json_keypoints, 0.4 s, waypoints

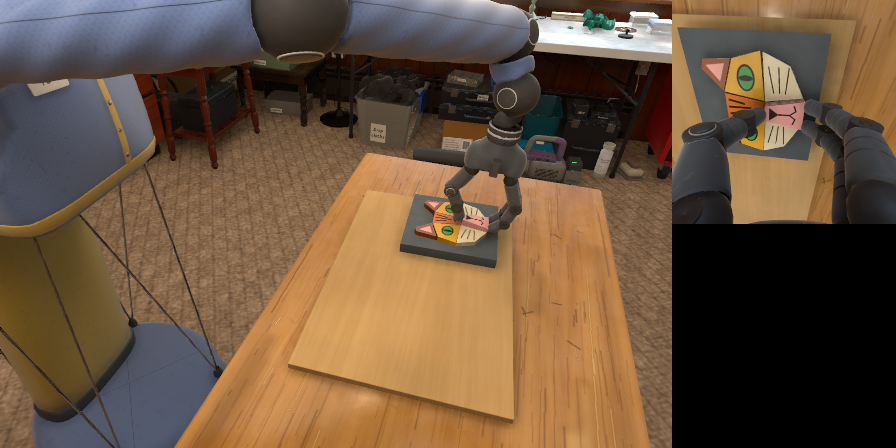R 877 210 833, -8 0 -100, 100 0 -8, 48, tips 0 -35 176, 15 35 178, -15 35 178. Base. Camera 832 -646 1393, -24 78 -58, 96 29 0
{"arm": {"points": [886.7, 209.8, 952.7, 843.0, 209.7, 835.9, 910.7, 209.7, 830.3], "thumb": [0.0, -35.4, 176.4], "index": [15.2, 35.1, 178.1], "middle": [-15.2, 34.9, 177.9]}, "base": [0.0, 0.0, 0.000]}

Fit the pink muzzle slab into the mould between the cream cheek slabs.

{"arm": {"points": [885.7, 209.5, 949.9, 849.4, 209.4, 832.4, 902.4, 209.4, 828.1], "thumb": [0.0, -26.9, 174.3], "index": [15.2, 28.2, 176.4], "middle": [-15.2, 27.1, 176.3]}}
